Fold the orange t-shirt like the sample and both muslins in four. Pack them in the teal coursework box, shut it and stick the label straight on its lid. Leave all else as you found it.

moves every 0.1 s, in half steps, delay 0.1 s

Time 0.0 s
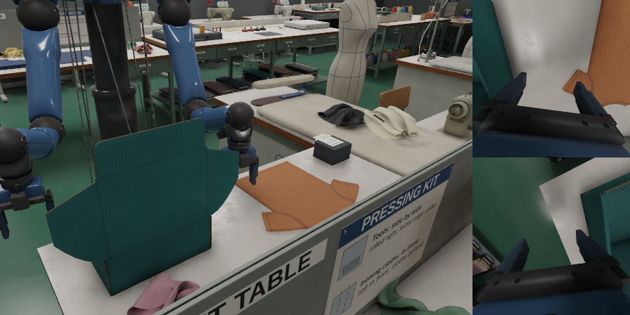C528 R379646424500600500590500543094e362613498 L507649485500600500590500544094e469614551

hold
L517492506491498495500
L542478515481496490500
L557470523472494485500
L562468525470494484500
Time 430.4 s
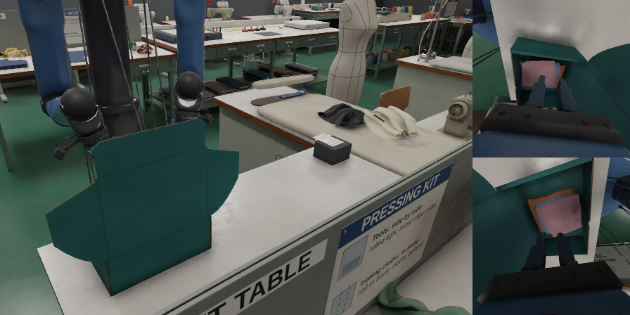C528 R429627446532595499447519583026e368595511 L469627476492595470564481425026e463596569

R511466476502504482500 L580466524483496506500
R511466476500504482500 L580468526482498504500
R513466476499504480500 L580466526480498504500
R513466476501504480500 L580466526481496506500
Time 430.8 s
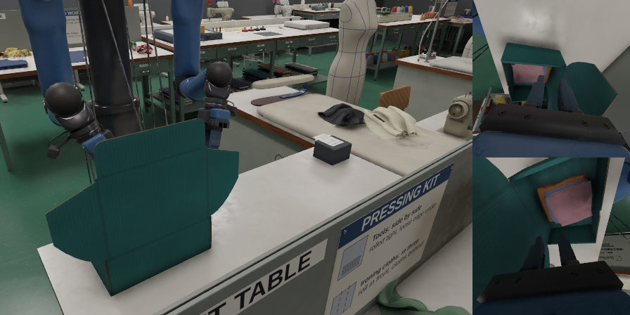C528 R432619441545589498453526584029e372595509 L487619481488589456566474430029e458595573

R511466476501504480500 L580466526483496506500
R511468478502504482500 L575468523485496506500
R508480487501502490500 L548480514490498503500
R503494494500500496500
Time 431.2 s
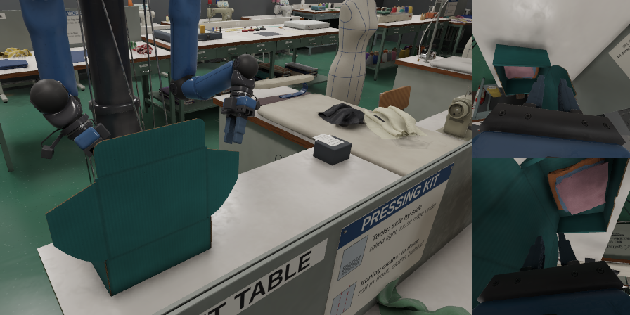C528 R435612436558581498460532586029e374596506 L504612487485581444570468436029e456596568

L500500500
hold
R498498502
hold
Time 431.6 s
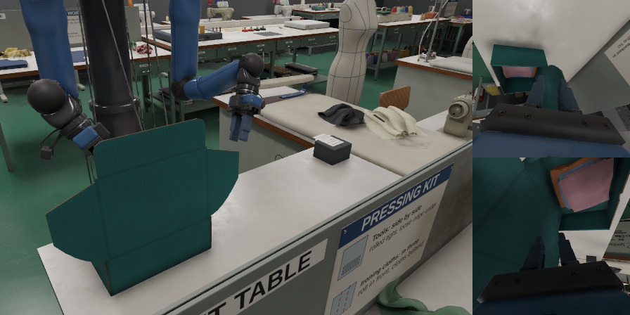C528 R435611435560580497460532586029e375596506 L506611488485580442570467436029e457596567

B498499500
B494494500
B487487501
B480480501
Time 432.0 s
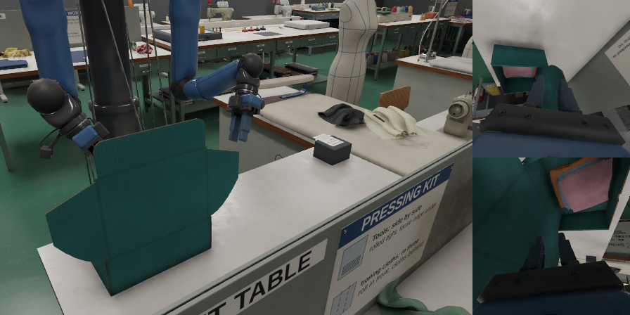C528 R434611435559580497460532586029e373596506 L505612488485580443570468436029e456596567

B474475501
B470471501
B467468501
B467468501
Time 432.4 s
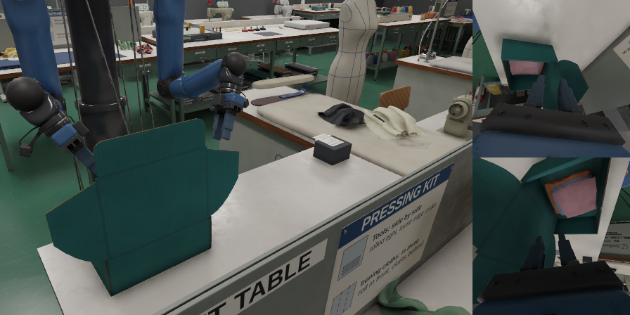C528 R420611438559580498460532586029e359596508 L490611490485580443570468436029e441596569

B469469501
B472472501
B476476501
B481482501
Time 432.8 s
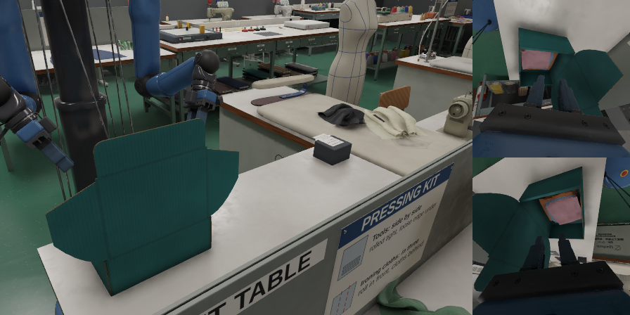C528 R400611441560580498460533585029e339596511 L470611494485580442570467437029e421596572

B488488501
B495495500
hold
hold
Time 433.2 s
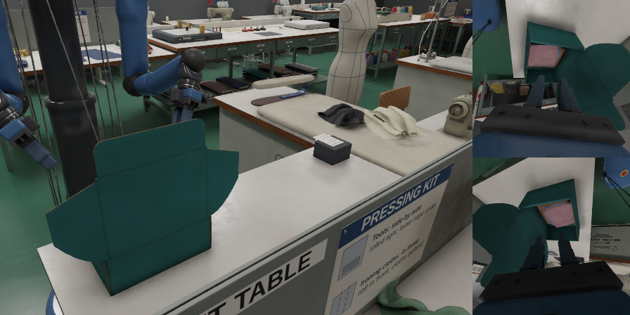C528 R391611442560580498459533585029e331596512 L461611495486580442570467437029e413596574

R506502499
hold
hold
hold
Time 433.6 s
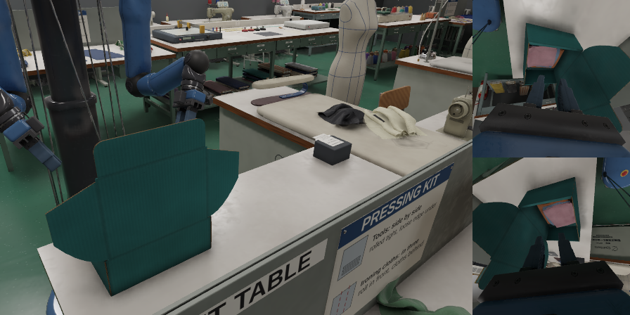C528 R394611442559580498459532585029e332596512 L464612495485580442570468437029e414596574

hold
hold
hold
hold
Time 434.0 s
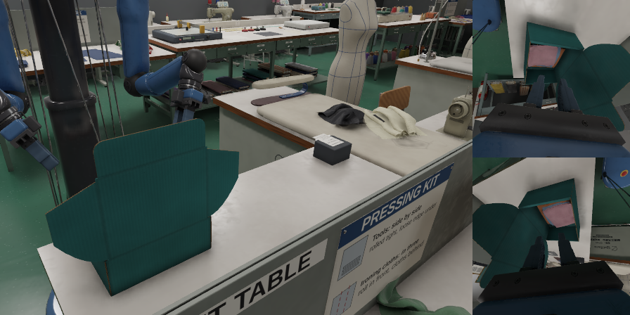C528 R392611442560580498459532585029e331596512 L462611495485580442570467437029e413596574

R502496469504498498500 L529496490499502504500
R502492437508496497500 L558492479499502508500
R504492423510496497500 L571492473499502510500
R506494421510498497500 L573494471500504512500
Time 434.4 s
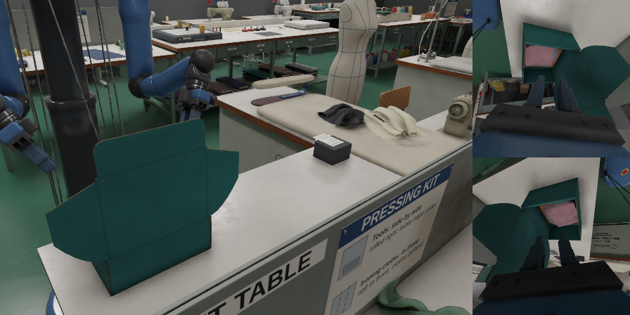C528 R393610436561579501459531586029e335596504 L469610493482580442571469436029e420596569

R506494423510498497500 L573494473500504512500
R505490427510496497500 L571490475499504510500
R503488431509496495500 L570490477499502508500
R503490429509498495500 L568490477497502508500
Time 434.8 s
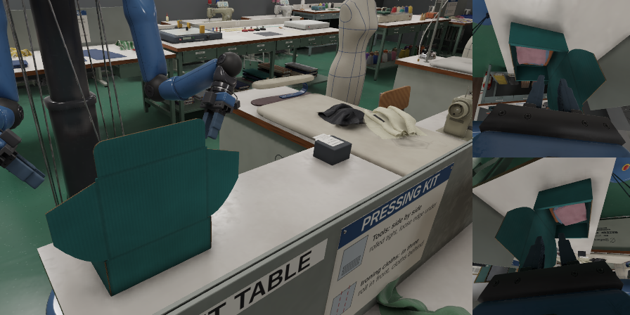C528 R394609419563577509457525587029e339594485 L485609487473577442571475434029e437594558

R503492427510498497500 L570490477499504510500
R507492427510496497500 L567492473501504510500
R523494439510490503500 L550494466505506509500
R537494455511486509500 L531496458509510511500
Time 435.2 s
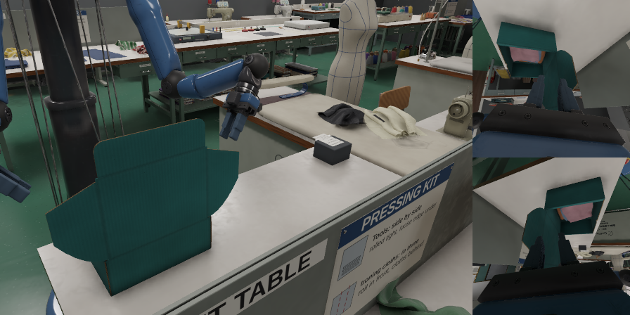C528 R395607403565574517455520587029e342589468 L500607482466575443571480432029e453588551

R542494463511484511500 L521494455513512510500
R542494463513484510500 L519494457515512508500
R541494461513484510500 L519494457513512508500
R538494463511486511500 L517494460513510508500
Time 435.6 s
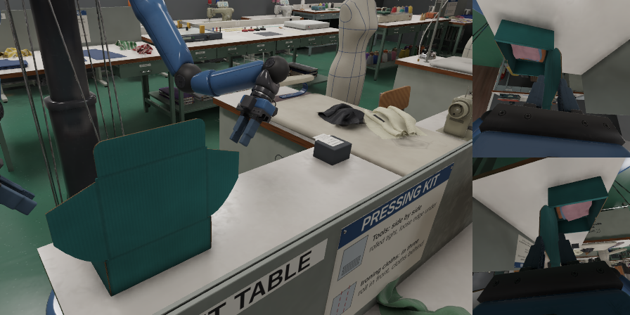C528 R404606393557576532444508583029e350578450 L506606472455576453566492425029e466579540

R521496477507492507500 L511494474509506505500
R507498495 L503498494502502502500
hold
L499496504
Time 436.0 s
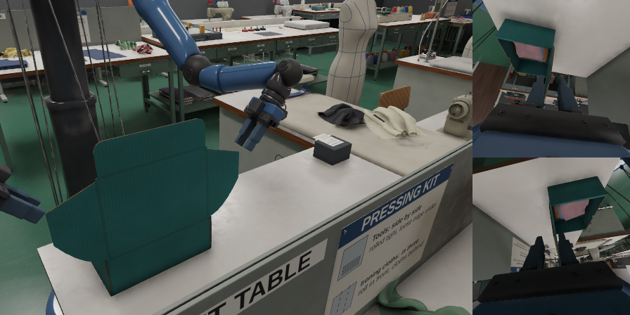C528 R410605388550576540438499579029e355568441 L509606466449577461562500421029e472572534

hold
hold
hold
L502500498
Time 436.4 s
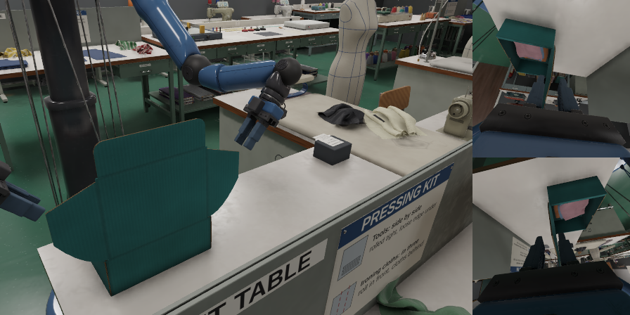C528 R409605389551577540438500579029e355569441 L509605467450577460562500421029e472572534

hold
hold
hold
R509518511500500500491 L489518491500500500491
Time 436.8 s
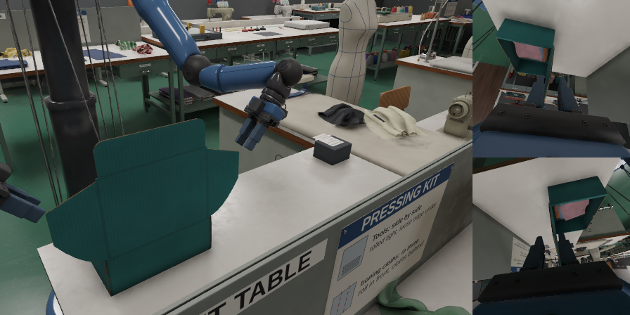C528 R410605388551577540439500579029e355569441 L509605466450577460562500421029e473572534

R521536520500500500489 L477536481500502500489
R523534519 L479534480
R516522512 L486522488
R511518509500500500490 L489518491500500500497
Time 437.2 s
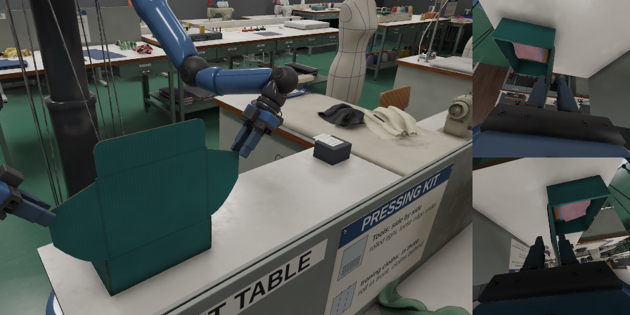C528 R413611392551577540438500579025e356571443 L505611463449577461561500421019e471573533

R509514509 L487516494
R505508507 L492508497
hold
hold
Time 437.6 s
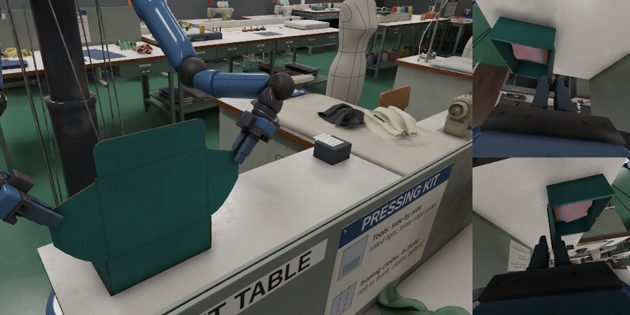C528 R415614393551577540438500579015e357572445 L503614462449577461561500421016e469574532

R502498498500500500484 L500500500500498500484
hold
L500498500500500500500
hold
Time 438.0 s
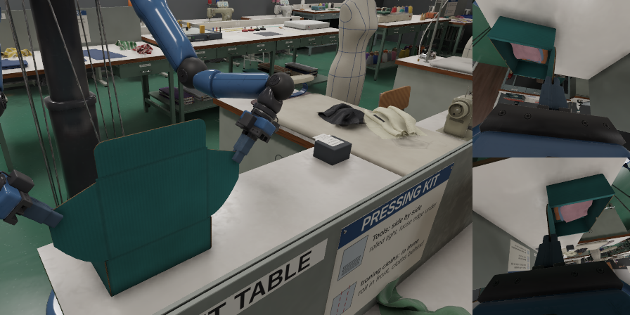C528 R415614393551577540438500579002e357571444 L503614462449577460562500421003e469574532

hold
R498500502
hold
hold
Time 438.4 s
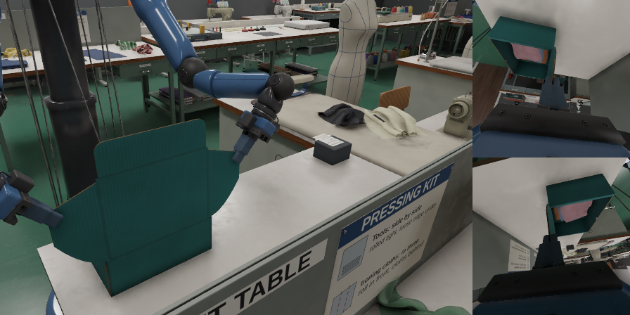C528 R415614393551577540438500579002e357571444 L503614462449577461561500421002e469574532

hold
hold
R499500504500506500500 L499500504500494500500
R495498509500512500500 L495500507500488500500
R492498513500518500500 L489498511500482500500
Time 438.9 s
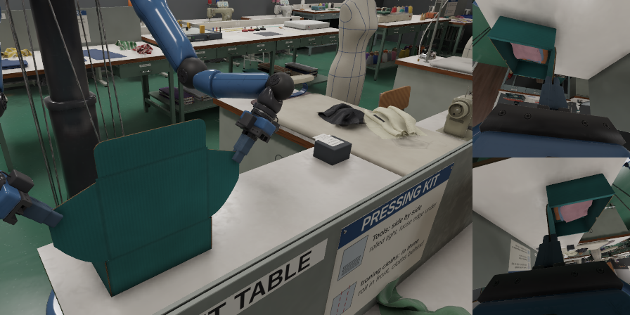C528 R415614393551577539440500580002e357572445 L503614462450577460563500422002e468574533

R490498515500522500500 L486498514500478500500
R488500520500526500500 L484500516500474500500
R489500522500530500500 L482500516500470500500
R491500523500534500500 L478500517500466500500
